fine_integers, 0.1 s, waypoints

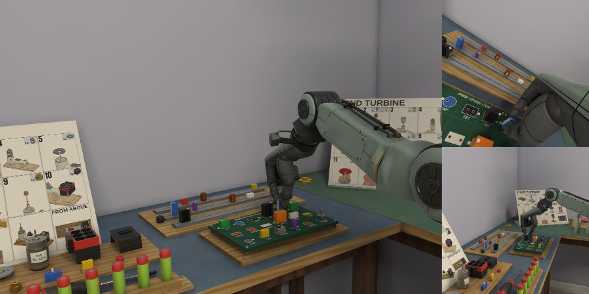R 531 -319 808, 3 -2 -100, 81 -59 4, 3, tips 19 39 148, 22 68 149, 8 54 76, -14 52 68. Base. Camera 130 513 1104, 56 -81 -18, -83 -56 -4
53136,-31870,80822,27721,14160,339,283,1948,3887,14754,2210,6794,14913,832,5367,7633,-1419,5160,6779,0,0,0

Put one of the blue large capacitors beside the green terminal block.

53145,-31912,78922,27822,14234,205,0,2470,7994,12848,2973,2909,12661,830,5366,7618,-1419,5163,6770,8,0,-4
